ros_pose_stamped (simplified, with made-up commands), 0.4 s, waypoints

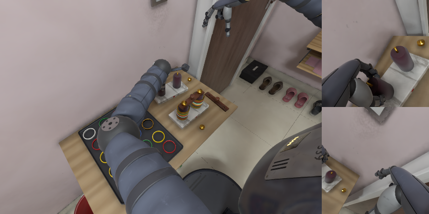R 540 -360 323, 0 0 -100, 100 0 0, 96, tips 15 -12 123, 24 105 124, 6 106 125, -10 40 66, -22 39 60. L 622 -114 90, 1 0 -100, -87 50 -1, 39, tips 16 -18 124, 24 -71 126, 6 -73 125, -10 -43 56, -22 -42 51. Base. Camera 209 222 645, 45 -35 -82, -65 -76 -3
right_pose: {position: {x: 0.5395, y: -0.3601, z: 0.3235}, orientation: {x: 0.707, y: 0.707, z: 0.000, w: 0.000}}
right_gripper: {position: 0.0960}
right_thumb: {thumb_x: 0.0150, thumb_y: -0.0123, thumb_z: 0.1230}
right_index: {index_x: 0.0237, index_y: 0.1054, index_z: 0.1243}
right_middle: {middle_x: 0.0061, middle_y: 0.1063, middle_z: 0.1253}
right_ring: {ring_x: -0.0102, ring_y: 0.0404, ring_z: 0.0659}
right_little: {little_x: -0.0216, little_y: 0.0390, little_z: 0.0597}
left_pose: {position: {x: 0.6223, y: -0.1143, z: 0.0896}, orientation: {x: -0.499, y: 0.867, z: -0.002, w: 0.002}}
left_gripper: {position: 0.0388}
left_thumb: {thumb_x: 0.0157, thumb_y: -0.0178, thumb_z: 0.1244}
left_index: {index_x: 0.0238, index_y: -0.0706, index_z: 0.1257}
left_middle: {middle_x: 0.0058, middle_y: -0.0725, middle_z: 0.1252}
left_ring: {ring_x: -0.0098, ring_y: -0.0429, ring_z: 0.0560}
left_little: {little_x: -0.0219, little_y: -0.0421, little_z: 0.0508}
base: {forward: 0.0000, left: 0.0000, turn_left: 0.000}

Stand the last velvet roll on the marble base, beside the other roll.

right_pose: {position: {x: 0.5403, y: -0.3599, z: 0.3232}, orientation: {x: 0.707, y: 0.707, z: 0.001, w: 0.000}}
right_thumb: {thumb_x: 0.0149, thumb_y: -0.0120, thumb_z: 0.1231}
right_index: {index_x: 0.0238, index_y: 0.1054, index_z: 0.1243}
right_middle: {middle_x: 0.0054, middle_y: 0.1063, middle_z: 0.1253}
right_ring: {ring_x: -0.0102, ring_y: 0.0404, ring_z: 0.0662}
right_little: {little_x: -0.0211, little_y: 0.0392, little_z: 0.0595}
left_pose: {position: {x: 0.6234, y: -0.1136, z: 0.0885}, orientation: {x: -0.499, y: 0.866, z: -0.002, w: 0.002}}
left_gripper: {position: 0.0490}
left_thumb: {thumb_x: 0.0163, thumb_y: -0.0124, thumb_z: 0.1244}
left_index: {index_x: 0.0241, index_y: -0.0770, index_z: 0.1255}
left_middle: {middle_x: 0.0058, middle_y: -0.0772, middle_z: 0.1252}
left_ring: {ring_x: -0.0100, ring_y: -0.0427, ring_z: 0.0559}
left_little: {little_x: -0.0216, little_y: -0.0421, little_z: 0.0507}
